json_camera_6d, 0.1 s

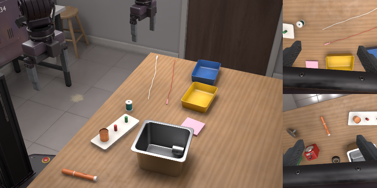R -255 -50 931, 4 82 57, 55 -50 68, 102. L 9 -241 1289, 1 81 58, 58 -48 66, 110. Camera 842, -1 -81 -58
{"right": {"position": [-0.255, -0.050, 0.931], "rotation": [-0.836, -0.289, 0.466, 0.547, -0.495, 0.675], "gripper": 0.102}, "left": {"position": [0.009, -0.241, 1.289], "rotation": [-0.817, -0.327, 0.475, 0.576, -0.480, 0.661], "gripper": 0.110}}

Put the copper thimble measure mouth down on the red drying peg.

{"right": {"position": [-0.235, -0.058, 0.950], "rotation": [-0.884, -0.177, 0.433, 0.455, -0.538, 0.709], "gripper": 0.062}, "left": {"position": [0.009, -0.241, 1.289], "rotation": [-0.817, -0.326, 0.475, 0.576, -0.481, 0.661], "gripper": 0.110}}
